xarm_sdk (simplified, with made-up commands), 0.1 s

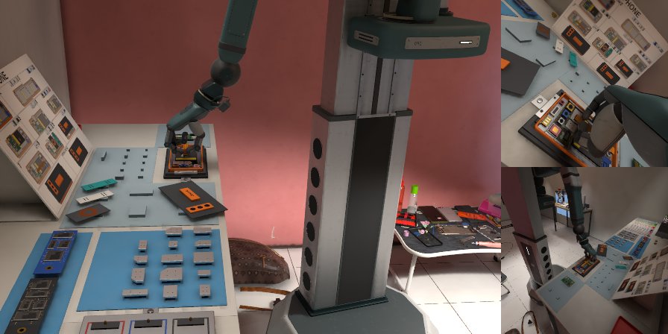R -52 -535 34, 1 5 -100, -23 -97 -5, 0, tips 17 36 106, 19 55 108, 6 44 67. Base. Camera 1211 -794 527, -87 30 -38, 32 95 3
arm.set_servo_cartesian([-51.7, -535.1, 33.8, -177.3, 0.0, -13.4])
arm.set_gripper_position(0)
arm.move_thumb(17.4, 35.5, 105.9)
arm.move_index(18.7, 55.1, 107.6)
arm.move_middle(6.5, 43.6, 66.7)
base.move(0.0, 0.0, 0.0)

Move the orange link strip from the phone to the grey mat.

arm.set_servo_cartesian([-45.1, -572.9, 37.6, -177.3, 0.0, -12.4])
arm.move_thumb(17.7, 38.1, 104.5)
arm.move_index(18.6, 52.9, 106.6)
arm.move_middle(6.4, 43.6, 66.6)
